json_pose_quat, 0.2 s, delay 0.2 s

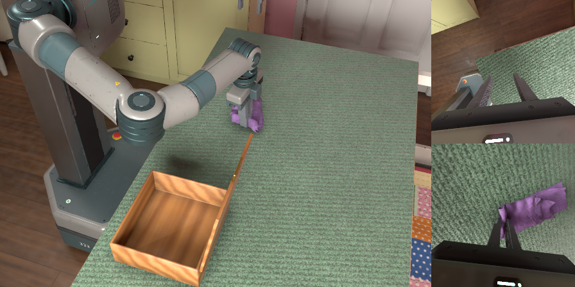R 602 -64 17, 3 13 -99, 19 97 13, 12. L 472 362 142, 0 0 -100, 99 -12 0, 60. Base. Camera 867 -1028 945, -24 65 -72, 94 35 0
{"right": {"position": [0.602, -0.064, 0.017], "rotation": [0.009, 0.096, 0.993, 0.065], "gripper": 0.012}, "left": {"position": [0.472, 0.362, 0.142], "rotation": [0.002, 0.748, 0.663, 0.002], "gripper": 0.060}, "base": [0.000, 0.000, 0.000]}

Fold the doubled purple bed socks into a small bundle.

{"right": {"position": [0.595, -0.029, 0.062], "rotation": [0.007, 0.048, 0.998, 0.036], "gripper": 0.005}, "left": {"position": [0.473, 0.361, 0.142], "rotation": [0.001, 0.748, 0.663, 0.002]}}
